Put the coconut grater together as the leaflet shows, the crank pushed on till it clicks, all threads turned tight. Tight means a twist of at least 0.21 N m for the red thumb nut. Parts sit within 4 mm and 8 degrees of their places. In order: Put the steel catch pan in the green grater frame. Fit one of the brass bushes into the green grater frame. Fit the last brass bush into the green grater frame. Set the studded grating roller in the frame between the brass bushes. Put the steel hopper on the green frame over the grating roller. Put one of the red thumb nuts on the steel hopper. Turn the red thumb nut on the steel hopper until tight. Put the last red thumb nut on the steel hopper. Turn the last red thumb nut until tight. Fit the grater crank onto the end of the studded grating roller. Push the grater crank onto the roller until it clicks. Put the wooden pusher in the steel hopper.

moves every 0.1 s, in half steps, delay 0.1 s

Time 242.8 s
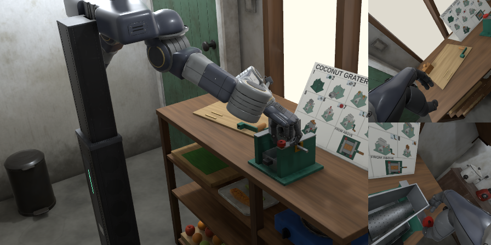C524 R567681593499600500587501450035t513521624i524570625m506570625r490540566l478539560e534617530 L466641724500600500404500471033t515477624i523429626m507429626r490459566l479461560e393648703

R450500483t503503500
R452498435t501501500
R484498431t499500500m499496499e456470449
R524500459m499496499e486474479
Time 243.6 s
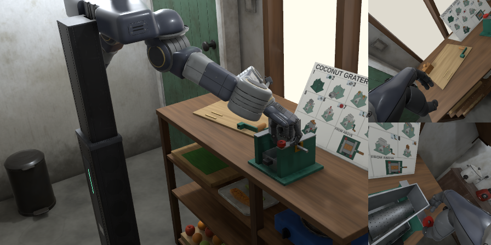C524 R568681593499600500587501451035t513521624i524570625m506571625r490540566l478539560e535617530 L466641724500600500404500471033t515477624i523429626m507429626r490459566l479461560e393648703

R448498482t502502500e484500484
R452498435e456476447
R486500429
R524500459m499496499
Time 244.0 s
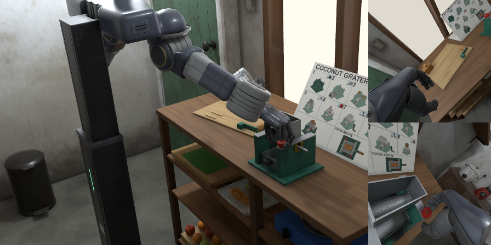C524 R561681586500600500587500450034t516523624i524572626m507571625r490540566l478539560e528614523 L466641724500600500404500471033t515477624i523429626m507429626r490459566l479461560e393648703

R548500515m500499500
R545500563e555516556
R510500569
R473498547t518505501
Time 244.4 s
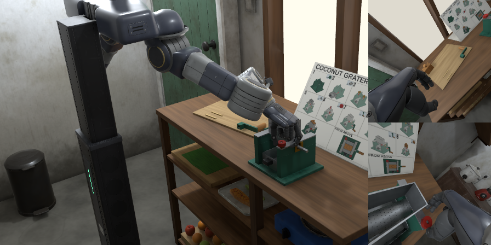C524 R567681593500600500587500450036t510519624i524570625m506571625r490540566l478539560e535616530 L466641724500600500404500471033t515477624i523429626m507429626r490459566l479461560e393648703

R450500487t507504500
R453498439t501501500e456480447
R484500427e458468448
R523500453m499495498e481476474
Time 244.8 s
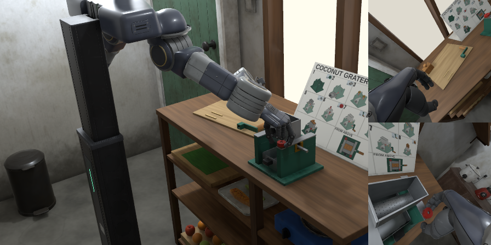C524 R561681586500600500587500450034t516523624i524572626m507571626r490540566l478539560e529613523 L467641724500600500404500471033t515477624i523429626m507429626r490459566l479461560e393648703

R546500513t499500500m499499500e525498521
R545500561
R512500567m500501500
R475498547t516506501
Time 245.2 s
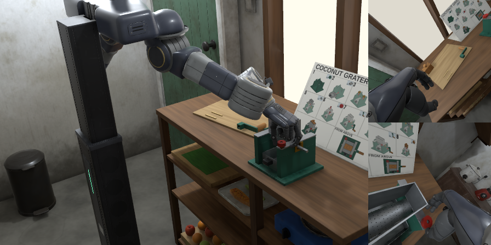C524 R567681593500600500587500450036t511520625i524570625m506571625r490540566l478539560e535616530 L466641724500600500404500471033t515477624i523429626m507429626r490459566l479461560e393648703

R450500487t505504500e487500487
R451498437t501501500
R484500425t499500500
R523500453m499495499
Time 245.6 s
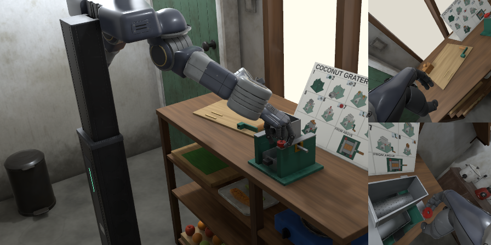C524 R561681587500600500587500450035t516523624i525574626m507573625r490540566l478539560e531614526 L467641725500600499404500471033t515477624i523429626m507429626r490459566l479461560e393648703

R546500513m500499500e527496523
R545500563
R512500569
R475498547t515507501
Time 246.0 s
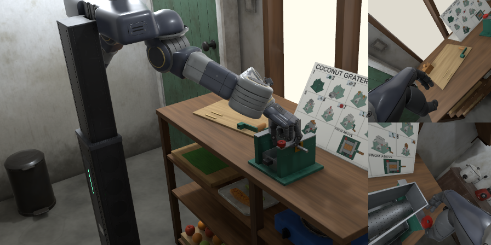C524 R567681593500600500587500450036t511520625i524570625m506571625r490540566l478539560e535615530 L466641724500600500404500471033t515477624i523429626m507429626r490459566l479461560e393648703

R450500485t505504500
R451498437t501501500e456478445
R484500427t499500500e460466448
R523500453m499495499
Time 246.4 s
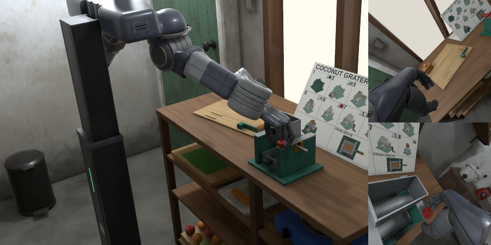C524 R561681588500600500587500450035t516523625i525574626m507573625r490540566l478539560e532614526 L467641725500600499404500471033t515477624i523429626m507429626r490459566l479461560e393648703

R548500513m500499500
R545500563
R510500569e547520557
R473498547t517507501
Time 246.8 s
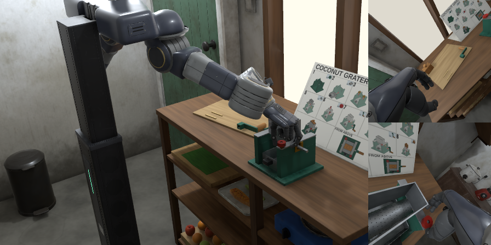C524 R568681591499600500587501450038t506517624i524570625m507571625r490540566l478539560e533614527 L466641723500600500404500471033t515477624i523429626m507429626r490459566l479461560e393648704

R450500485t505504500
R453498437t501501500
R484500427e458470448
R523500455t499499500m499495499
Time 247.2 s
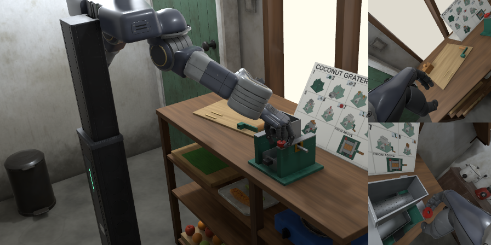C524 R561681586500600500587500450034t516523625i524572626m507572625r490540566l478539560e530612523 L467641724500600500404500471033t515477624i523429626m507429626r490459566l479461560e393648703

R548500513m499499500
R545500561
R510500569t505502500e547520557
R475498547t515507501
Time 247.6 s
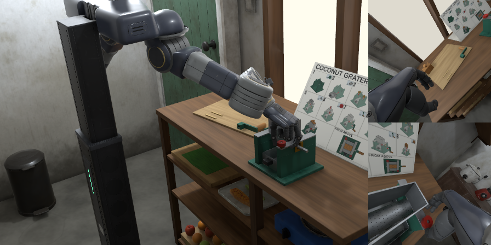C524 R567681593500600500587500450036t512520625i524570625m506570625r490540566l478539560e536614530 L466641724500600500404500471033t515477624i523429626m507429626r490459566l479461560e393648704

R450500485t504504500
R451498437t500501500
R484500427m499496499e458470448
R523500453m500496499
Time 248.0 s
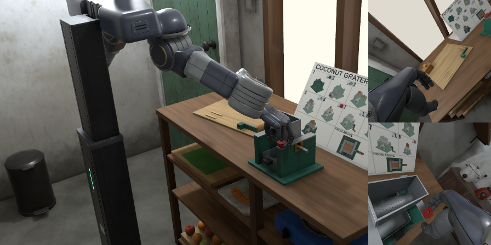C524 R561681586500600500587500450034t515523625i524572626m506571626r490540566l478539560e530612523 L467641724500600500404500471033t515477624i523429626m507429626r490459566l479461560e393648703

R548498513
R547500559
R511500545e530512535
R479498510t516506501
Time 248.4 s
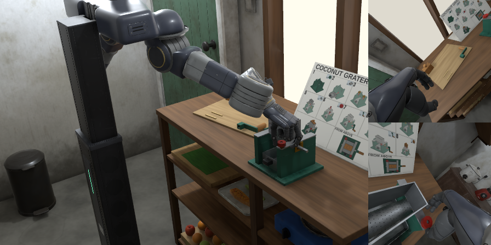C524 R567681590499600500587501450038t509517625i524570625m506570625r490540566l478539560e535613528 L466641724500600500404500471033t515477624i523429626m507429626r490459566l479461560e393648703

R475498491t511508499
Rt503502500
Rt499500500
Rt497499500
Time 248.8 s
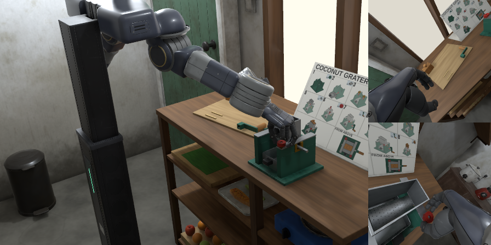C524 R564681589500600500587500450032t517523624i524570625m506570625r490540566l478539560e533613527 L466641724500600500404500471033t515477624i523429626m507429626r490459566l479461560e393648703

hold
R500500500
R497500512
R496498535
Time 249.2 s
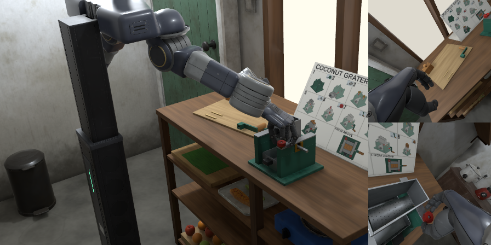C524 R564681591500600500587500450033t515523624i524570625m506570625r490540566l478539560e534613528 L467641724500600500404500471033t515477624i523429626m507429626r490459566l479461560e393648703

R484498520
R464500468m500499500e477488470
R473500439m500496499e460470448
R508500445498500500500m499494498
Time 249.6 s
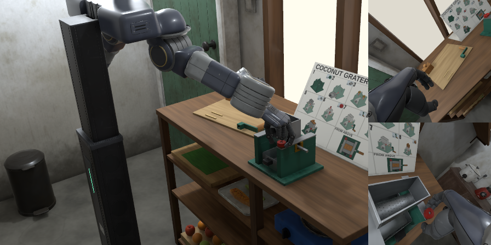C524 R561681587500600500587500450035t515523624i525574626m507572626r490540566l478539560e531612525 L467641724500600500404500471033t515477624i523429626m507429626r490459566l479461560e393648703

R538498484
R551498541m499500500
R528500567m500501500e549522557
R489500562t512505501e535518546
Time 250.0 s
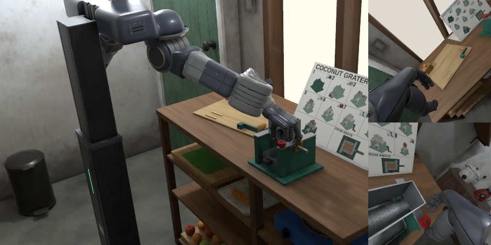C524 R567681589499600499587500450039t502516623i524570625m506570625r490540566l478539560e533612526 L466641723501600500404500471033t515477624i523429626m507429626r490459566l479461560e393648704

R459502515t510507500e505508508
R447500456t502502500e465492458
R468498431m500499500e453476441
R505498441t498499500m499494499e465472456
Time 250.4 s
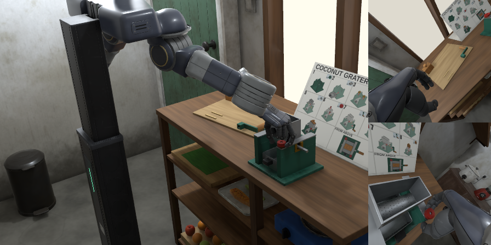C524 R561681590501600500587499451036t516523624i525574626m507574625r490540566l478539560e535613528 L467642725500600499404500471033t515477624i523429626m507429626r490459566l479461560e393648703

R538498484m500498500e502486498
R553500542e541510542
R530502569e549524557
R489500562t512505501e533524547
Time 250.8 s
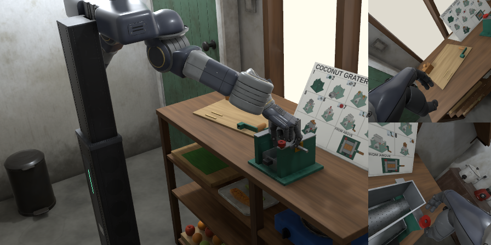C524 R568682591500600499587500451039t507517624i524570625m506571625r490540566l478539560e536612530 L466641723500600500404500471033t515477624i523429626m507429626r490459566l479461560e393648703

R460500517t511508500e503514508
R447498456t502502500e465492458
R468498429e453474441
R505498441e467470457
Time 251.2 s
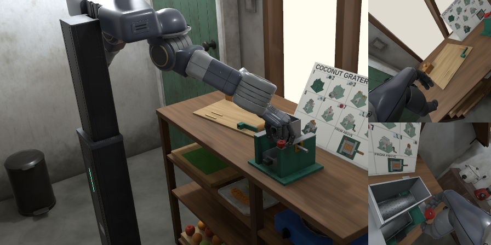C524 R561682587501600499587499450035t516523624i525573626m507572625r490540566l478539560e532611525 L467641725500600499404500471033t515477624i523429626m507429626r490459566l479461560e393648703

R539498486e502486496
R551500543e539512540
R528502569e549524559
R491500561t511505500e533524545
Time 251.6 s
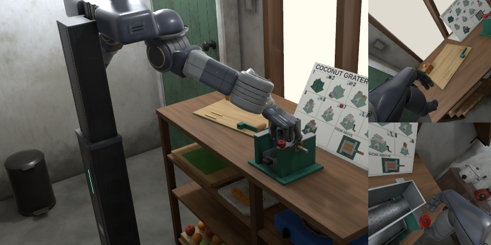C524 R568682591500600499587500451038t509518624i524570625m506571625r490540566l478539560e537611530 L466641723500600500404500471033t515477624i523429626m507429626r490459566l479461560e393648703

R459500515t508507500e503512508
R447498456t502502500e467490459
R468496429t499500500
R505498441t499499500
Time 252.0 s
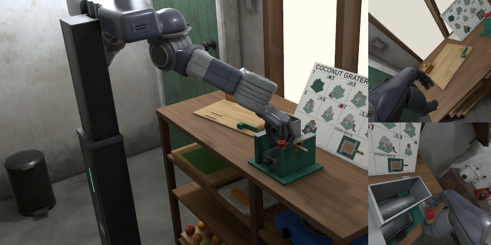C524 R561682587501600499587499450034t516523624i524573626m507572625r490540566l478539560e533610525 L467641725500600499404500471033t515477624i523429626m507429626r490459566l479461560e393648703

R539500486
R553500542e541508542
R531500557e544512547
R491498525t511505501e510508513
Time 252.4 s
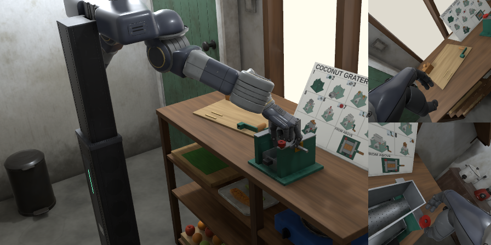C524 R567682588499600499587500450040t502516623i524570625m506571625r490540566l478539560e534610527 L466641723501600500404500471033t515477624i523429626m507429626r490459566l479461560e393648703

R473500493t512509500e489504489
R479500488t503504500e491500489
Rt500501500
hold
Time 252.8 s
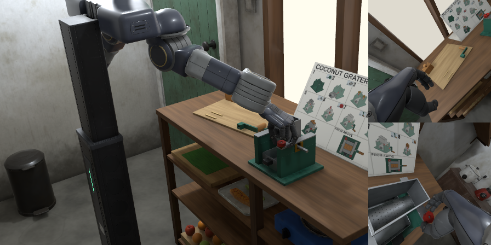C524 R564682589500600499587499450032t516524624i524570625m506571625r490540566l478539560e535611528 L466641724500600500404500471033t515477624i523429626m507429626r490459566l479461560e393648703

hold
R500498502500480500500t499499500
R500498500500462502500
R498498496500456502500e481456470
